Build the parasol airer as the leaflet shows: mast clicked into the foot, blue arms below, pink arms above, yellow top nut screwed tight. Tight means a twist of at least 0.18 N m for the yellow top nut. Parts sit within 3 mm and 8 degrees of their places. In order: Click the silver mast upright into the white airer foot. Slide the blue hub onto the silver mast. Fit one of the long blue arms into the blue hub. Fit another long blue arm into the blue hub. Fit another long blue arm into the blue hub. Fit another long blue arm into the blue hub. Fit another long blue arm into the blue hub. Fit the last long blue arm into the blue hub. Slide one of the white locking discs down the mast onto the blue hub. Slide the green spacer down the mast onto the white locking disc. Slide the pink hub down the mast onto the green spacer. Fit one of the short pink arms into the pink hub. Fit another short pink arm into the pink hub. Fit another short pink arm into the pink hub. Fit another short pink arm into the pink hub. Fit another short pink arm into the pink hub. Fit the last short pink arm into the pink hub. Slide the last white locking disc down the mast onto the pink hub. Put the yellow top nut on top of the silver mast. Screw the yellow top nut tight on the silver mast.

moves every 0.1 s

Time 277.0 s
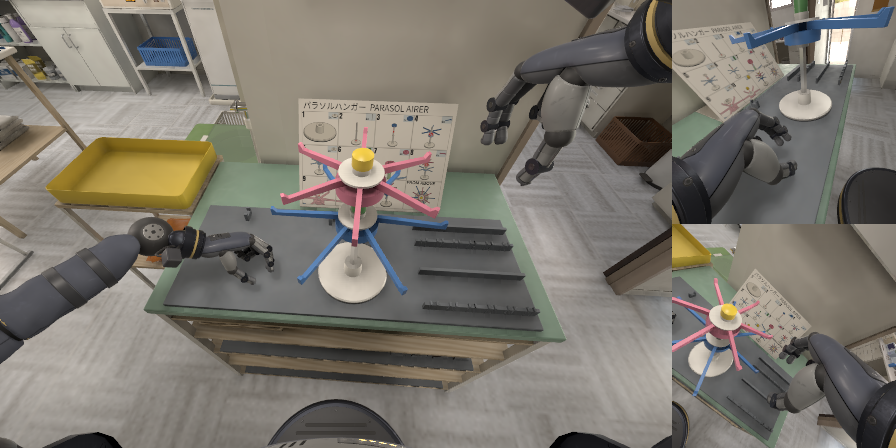C551 R550548317500600500489500599056t515511625i524582625m506582625r490541566l479539559e628525272 L457639328544585472426517435030t515476624i524431626m506430626r490460566l478461559e376590261 E500551

hold
hold
hold
hold
hold
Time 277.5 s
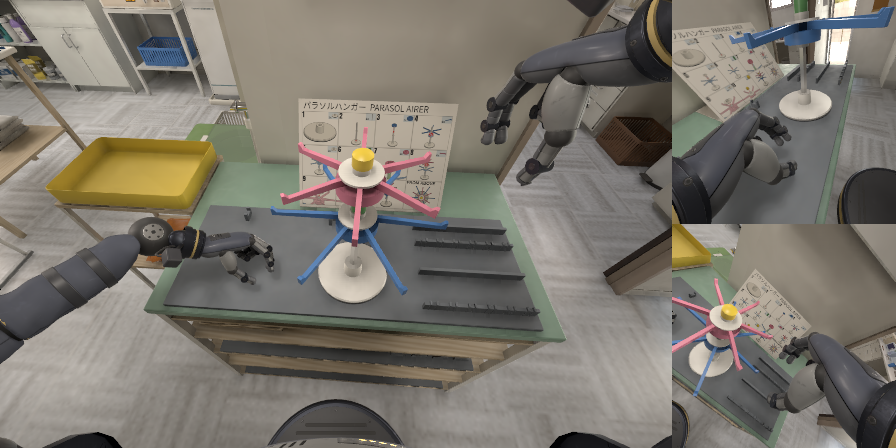C551 R550548316500600500489500599056t515511625i524582625m506582625r490541566l479539559e628525272 L457639328544585472426517435030t515476624i524431626m506430626r490460566l478461559e376590261 E500551

hold
hold
hold
hold
hold
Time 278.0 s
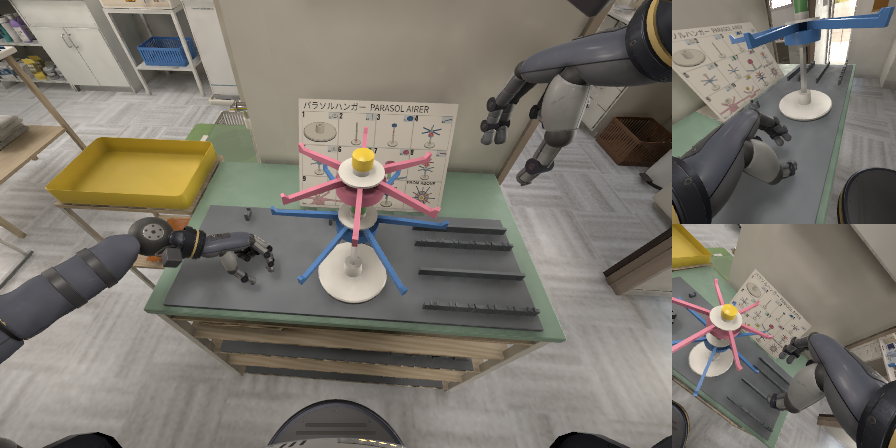C551 R550548316500600500489500599056t515511625i524582625m506582625r490541566l479539559e628525272 L457639328545585472426517435030t515476624i524431626m506430626r490460566l478461559e376590261 E500551

done
